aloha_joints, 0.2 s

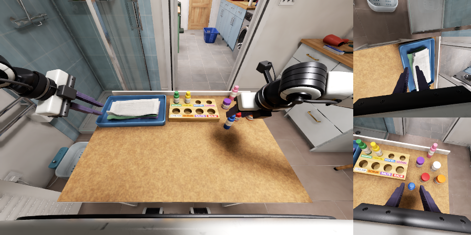R joints 99 63 -98 129 -113 76 69, 470 -246 111, 47 0 -88, 0 -100 0, 52. L joints 81 79 -75 119 -95 68 -51, 479 314 132, 43 -21 -88, 90 2 43, 24. Torso joints 289. Base. Head 0 50. Camera 147 0 473, 64 0 -76, 0 -100 0
[1.418, 1.387, -1.312, 2.075, -1.656, 1.195, -0.897, 0.19, 1.724, 1.106, -1.718, 2.252, -1.979, 1.329, 1.202, 0.40, 0.289, 0.000, 0.000, 0.000, -0.002, 0.871]

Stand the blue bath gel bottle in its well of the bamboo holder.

[1.419, 1.387, -1.312, 2.074, -1.656, 1.195, -0.897, 0.19, 1.686, 1.098, -1.736, 2.236, -2.025, 1.299, 1.210, 0.40, 0.288, 0.000, 0.000, 0.000, -0.001, 0.871]
